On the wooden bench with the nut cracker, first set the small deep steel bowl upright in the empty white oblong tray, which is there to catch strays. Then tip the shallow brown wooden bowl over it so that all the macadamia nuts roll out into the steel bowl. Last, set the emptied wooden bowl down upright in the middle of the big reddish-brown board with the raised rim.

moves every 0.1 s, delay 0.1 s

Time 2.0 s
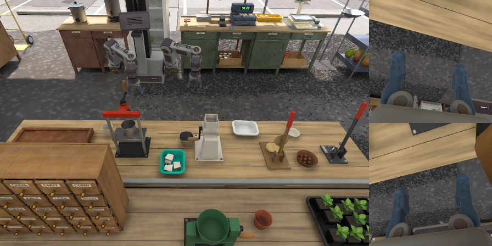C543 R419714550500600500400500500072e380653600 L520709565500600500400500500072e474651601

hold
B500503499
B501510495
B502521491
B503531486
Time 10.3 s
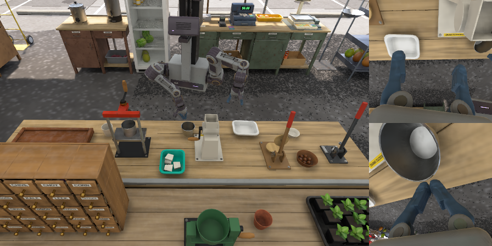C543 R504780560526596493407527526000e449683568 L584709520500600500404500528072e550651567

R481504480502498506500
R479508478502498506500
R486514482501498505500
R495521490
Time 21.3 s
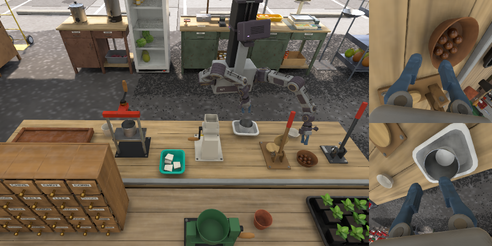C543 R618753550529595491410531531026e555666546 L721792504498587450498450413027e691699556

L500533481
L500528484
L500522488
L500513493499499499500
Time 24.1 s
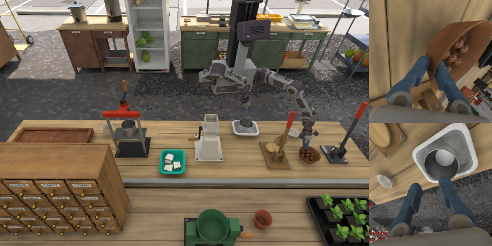C543 R618753550529595491410531531026e555666546 L721794498499583445498445417004e692704556

L502475507499503500500
L505466519499506500500e502468508
L510468536499510500500
L513477550499513500500
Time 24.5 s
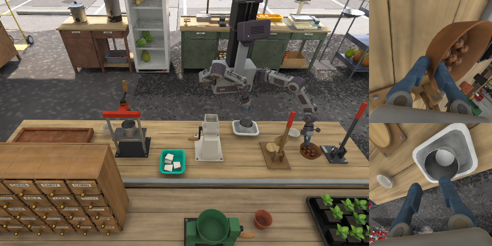C543 R618753550529595491410531531026e555666546 L723784504495583444492444418004e693694559

L516485559499514500500
R500500500 L516488561499515500500
L516487561499515501500
L515484559499516501500
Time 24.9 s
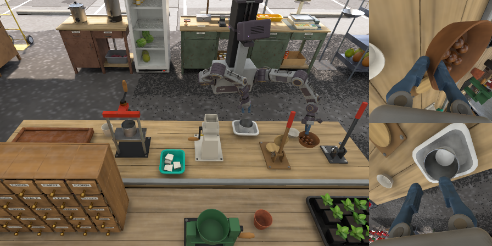C543 R618753550530595491410531531026e555666546 L728778526485582445477443421004e700689568

L514481555499516501500
L512480549499515500500
L510481541499513500500
L507487530499509501500e510497521
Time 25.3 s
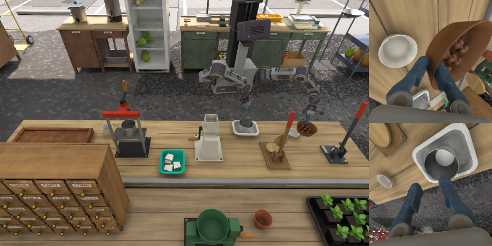C543 R618753550530595491410531531026e555666546 L733771544475582448463442427004e706687578

L504493516499505501500e506498514
Le503499507
hold
hold
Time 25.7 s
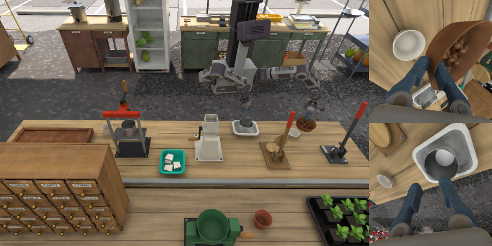C543 R618753550529595491410531531026e555665546 L733770548473581449460442429004e707687581

B498498498
B493493492
L499500501 B485487483
B476481473
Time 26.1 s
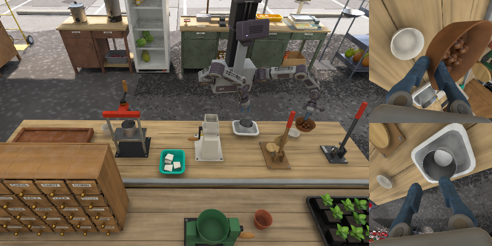C543 R613753552529595490411531533026e550665550 L729770547471581449458442430004e703687581

B468476465
B461471459
B456466453
B452463448
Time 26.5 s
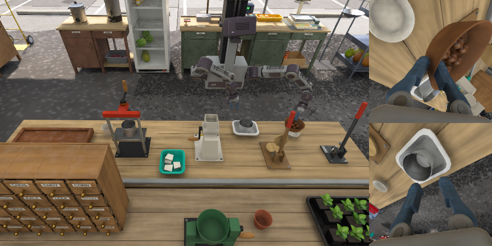C543 R592753565528595486416531544026e529665571 L706770546465581453450442436004e685687583

B449462445
B447461443
B447461443
B448461444
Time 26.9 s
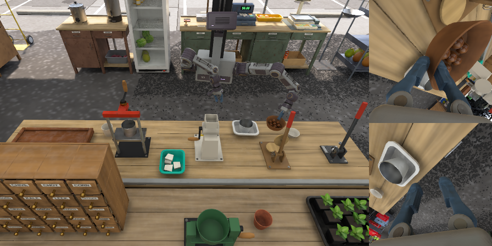C543 R565753588525595482424531558026e504665604 L674770549458581460440442445004e660687589

B451463446
B455466450
B459469456
B465473463
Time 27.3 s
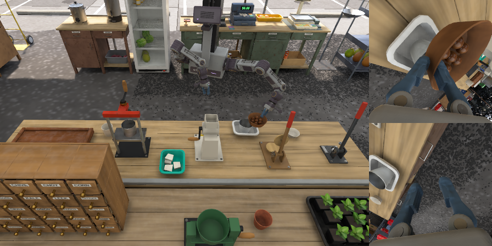C543 R545753612522595478434531569026e487665637 L646770557452581467432442455004e638687598

B473479470
B481485478
B489491487
hold
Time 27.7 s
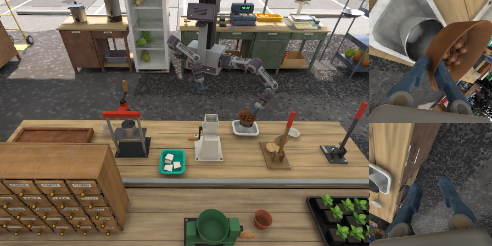C543 R537753624520595477439531573026e481665653 L634770562450581471429442460004e629687603

hold
hold
hold
hold
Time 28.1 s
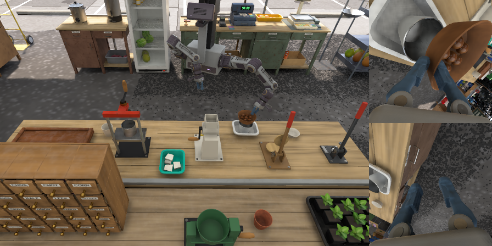C543 R537753624520595477439531573026e481665653 L635770561450581471429442460004e629687603

hold
L516499508501500497500
L531499517503500492500
L544498525506500487500
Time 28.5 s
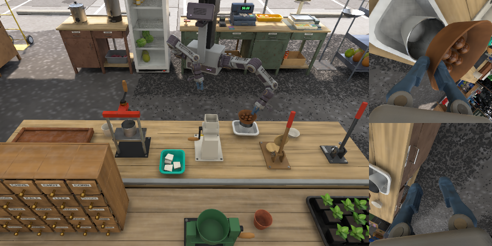C543 R537753624520595477439531573026e481665653 L639770564453584472427445460004e630687604

L547497527508500483500
L541495523509500481500
L532492517509500480500
L518489510509500480500
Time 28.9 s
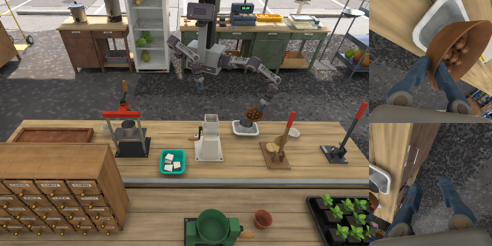C543 R537753624520595477439531573026e481665653 L654768573473595481417468455004e626684603

L507487504510500480500
L499487499510500480500
L494487497510500480500
L492488496510500481500
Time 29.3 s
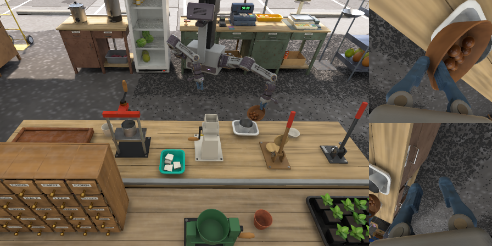C543 R537753624520595477439531573026e481665653 L655764573498600493412495453004e609681597

L491489496510499481500
L491490496510499481500
L490491495510499480500
L489492495510500480500
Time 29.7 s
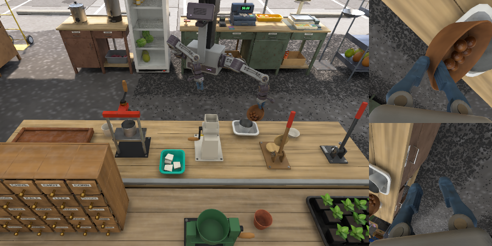C543 R537753624520595477439531573026e481665653 L652760572523597506415523453004e592683594

L489493494510500480500
L488493494510499481500
L488493494509499481500
L488493494509499482500
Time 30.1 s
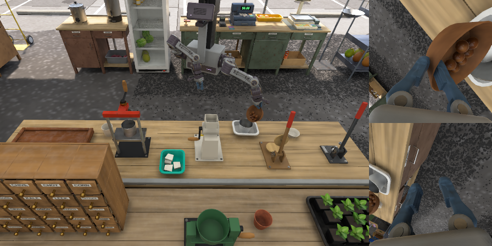C543 R537753624520595477439531573026e481665653 L648758570545587518424549457004e578689594

L489494494508500483500
L490496495507500485500
L490497495507500486500
L491497496507499487500
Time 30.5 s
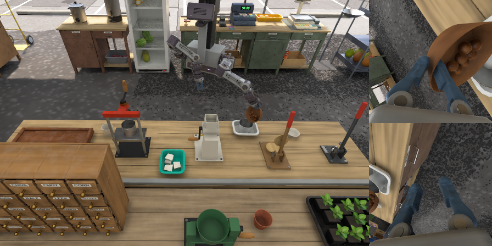C543 R537753624520595477439531573026e481665653 L644756568562574526436567462004e569696596

L491497496506499488500
L492498496505500489500
L492499495505500489500
L492499496505500489500
